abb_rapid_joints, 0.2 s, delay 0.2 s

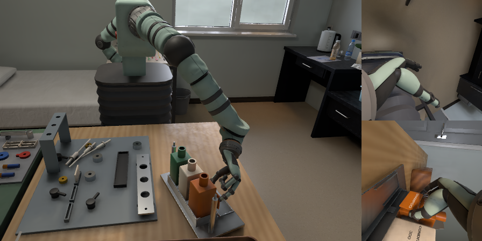R joints 34 85 -88 67 -158 85 -123, 181 -774 963, -70 -30 -65, 28 -95 14, 31, tips 13 8 105, 13 67 105, 5 37 53. L joints -48 27 -19 104 97 -8 72, 145 240 812, 82 -57 -10, -7 -27 96, 81, tips 13 10 103, 18 -89 104, 3 -90 105. Torso joints 394. Base. Camera -23 -1283 1469, 16 87 -47, 99 -16 4
T_ROB_R: MoveAbsJ [34.3,85.2,-88.1,67.2,-157.9,85.1,-122.6], vmax, fine, tool0;
T_ROB_R: g_MoveTo 31.3;
T_ROB_R: Set_thumb [12.9,8.4,104.7];
T_ROB_R: Set_index [12.6,67.4,105.3];
T_ROB_R: Set_middle [5.4,37.4,52.7];
T_ROB_L: MoveAbsJ [-47.8,27.5,-19.4,103.7,97.0,-8.2,72.0], vmax, fine, tool0;
T_ROB_L: g_MoveTo 80.6;
T_ROB_L: Set_thumb [12.7,10.3,103.3];
T_ROB_L: Set_index [17.8,-89.0,104.3];
T_ROB_L: Set_middle [3.5,-89.5,105.2];
Set_torso [394.0];
Set_base [0.0,0.0,0.0];

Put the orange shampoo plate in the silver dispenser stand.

T_ROB_R: MoveAbsJ [33.4,83.5,-88.3,65.2,-157.7,84.3,-122.2], vmax, fine, tool0;
T_ROB_R: g_MoveTo 16.0;
T_ROB_R: Set_thumb [13.7,25.9,102.5];
T_ROB_R: Set_index [14.7,49.5,102.4];
T_ROB_R: Set_middle [5.4,36.9,53.1];
